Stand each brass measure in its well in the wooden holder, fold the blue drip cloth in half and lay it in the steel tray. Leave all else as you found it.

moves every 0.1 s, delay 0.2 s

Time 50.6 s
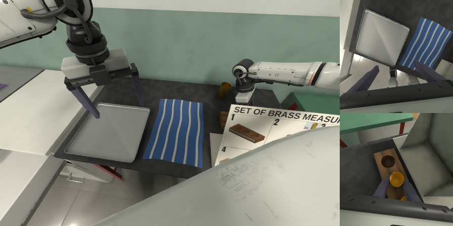C552 R601626338541585469440500420045e615541303 L460577313500600500592500539128e404519264

hold
R500500500500500500515
hold
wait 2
R500497500
R500486500
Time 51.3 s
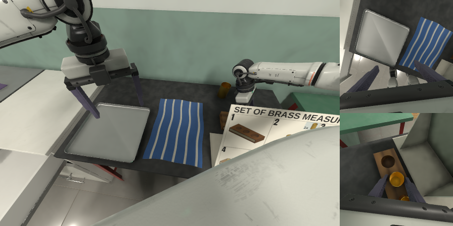C552 R601626338541586469440500420060e615541303 L461577313500600500592500539128e404519264

R499476506500498500505
R494472522500491500500
R490474540500484500508
R485482556500478500500
R483490566500474500508
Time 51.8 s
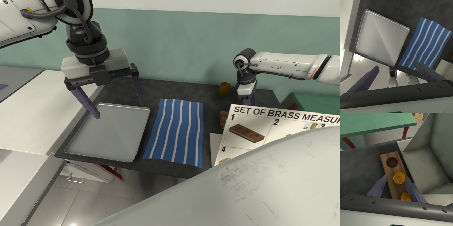C552 R599615348545586474450500413073e612539306 L461577313500600500592500539128e404519264

R481493570501472500500
R481493569501473500506
R483493564501475500500
R485494555501478500503
R489496541502483499500
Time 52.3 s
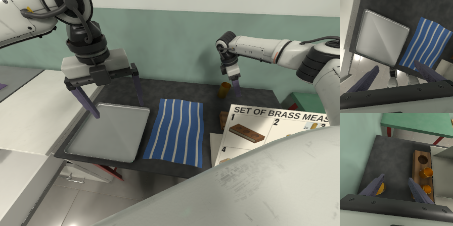C552 R589610383551586497496499400087e590539320 L461577313500600500592500539128e404519264

R493497526502489499500
R497499513501494500500
hold
hold
hold
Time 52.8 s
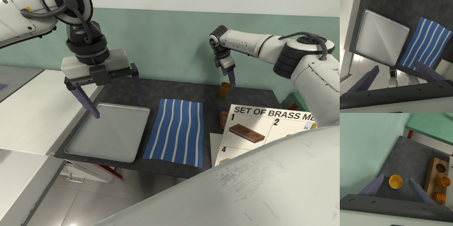C552 R585608396551586507514500401090e581539323 L461577313500600500592500539128e404519264

R500509500500501500491
R500517500500501500490
R499520500
R500520500
R500521499
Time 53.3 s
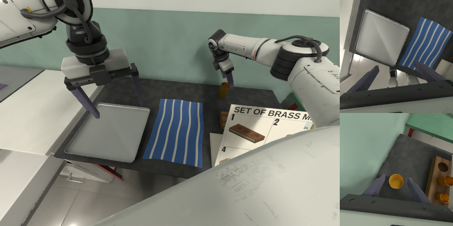C552 R585614396551586507514500401080e580541323 L461577313500600500592500539128e404519264

R500521500
R500519500
R500516500500500500497
R500509500
hold
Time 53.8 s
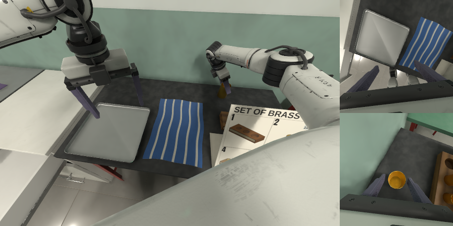C552 R585625395551586507513500401080e577546323 L461577313500600500592500539128e404519264

hold
R500499500500500500465
hold
hold
hold
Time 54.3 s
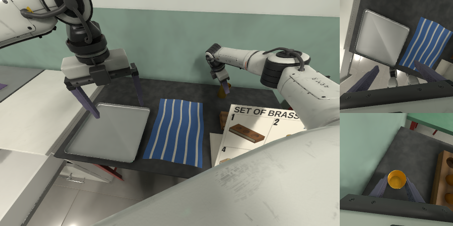C552 R585625395551586507513500401056e577547323 L461577313500600500592500539128e404519264

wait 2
R500489500
R502478496500502500500
R513477479500510500500
R525482460500519500500e537485490
R534487448500526500500
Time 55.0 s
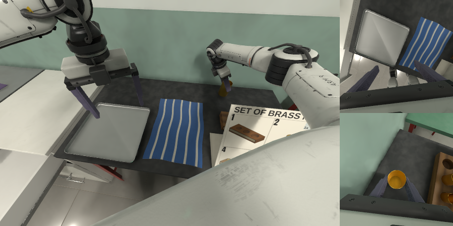C552 R588618392551586504507500400056e583543322 L461577313500600500592500539128e404519264

R537489441500529500500
R537490439499530501500
R537491439499531501500
R536491439499531500500
R535491440499530500500
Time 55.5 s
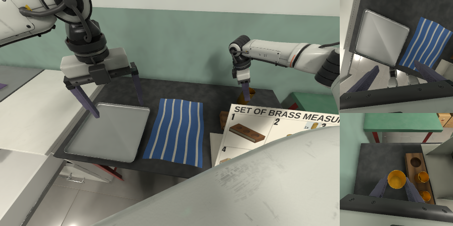C552 R607612361546586479457501410056e607538310 L461576313500600500592500539128e404519264

R531493446499527500500
R526496455499523500500
R516505472499514500500
R507513487499506500500
R502511496
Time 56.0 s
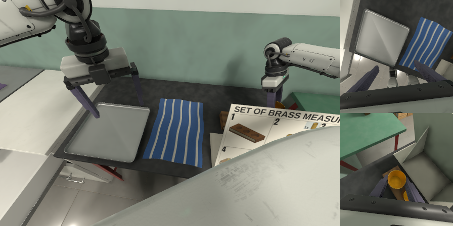C552 R622610336532586461423500437056e623536293 L460576313500600500592500539128e404519264

R501504499500501500500
hold
hold
hold
hold
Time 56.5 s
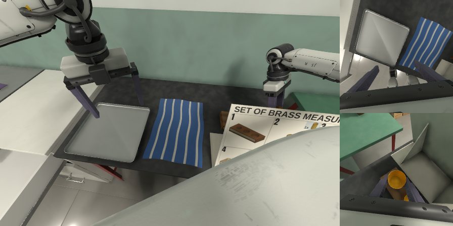C552 R623613335531586460421500438056e623537293 L461576313500600500592500539128e404519264

R500502500
R501504500499500499500
R501505500
R500505500
R500505500
R500505500
R500505500
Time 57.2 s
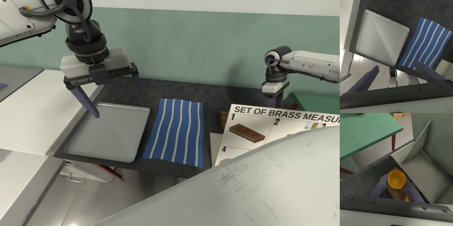C552 R623615335532585459421500438056e623537294 L461576313500600500592500539128e404519264

R500505500
R500505500
R500506500
R500506500
R500505500
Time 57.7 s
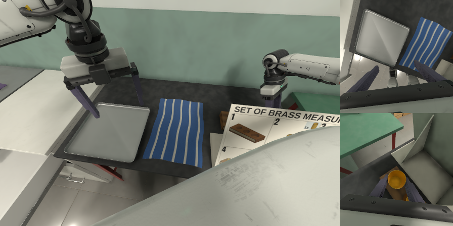C552 R623619335532586459421500438056e622538294 L461576313500600500592500539128e404519264

R499505500
R499505500
R500505499
R500505499
R500506500
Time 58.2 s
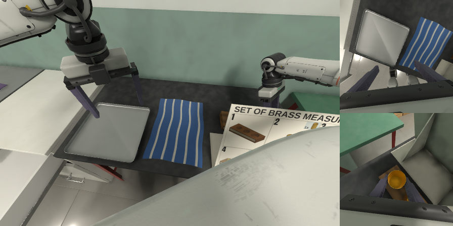C552 R623622335532585459421500438056e622539295 L461576313500600500592500539128e404519264

R500500500
hold
hold
hold
hold
